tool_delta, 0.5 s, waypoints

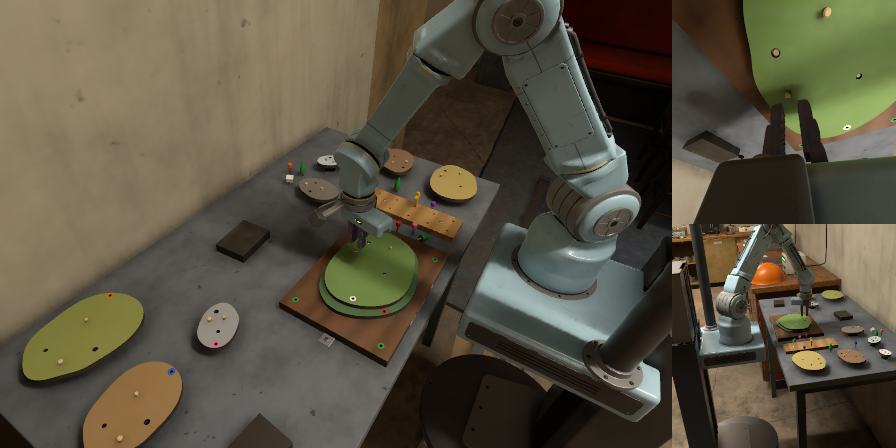R 68 564 635, 2 100 -2, 69 -3 -72, 14. Base. Camera 1445, 3 64 77, 100 -5 0

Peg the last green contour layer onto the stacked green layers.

R500500500 B500536500
